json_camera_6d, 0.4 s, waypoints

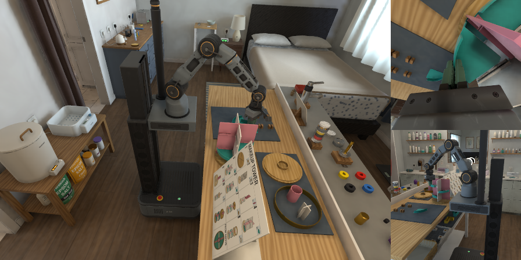R 316 -39 1168, -4 77 63, -76 39 -52, 4. Base. Camera 900, 3 -77 -64
{"arm": {"position": [0.316, -0.039, 1.168], "rotation": [0.653, 0.497, -0.571, -0.756, 0.393, -0.523], "gripper": 0.004}, "base": [0.000, 0.000, 0.000]}

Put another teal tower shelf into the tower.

{"arm": {"position": [0.307, -0.036, 1.164], "rotation": [0.653, 0.497, -0.571, -0.756, 0.393, -0.523], "gripper": 0.000}, "base": [0.000, 0.000, 0.000]}
